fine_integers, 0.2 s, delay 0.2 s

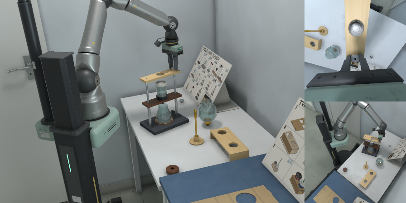R 472 -241 304, 0 0 -100, 46 89 0, 26. Base. Camera -1237 -926 954, 82 40 -41, 40 -91 -9
47166,-24108,30405,7358,30532,42,2577,0,0,0

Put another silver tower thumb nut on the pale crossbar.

47165,-24108,30755,7351,30536,43,3777,-2,-5,1
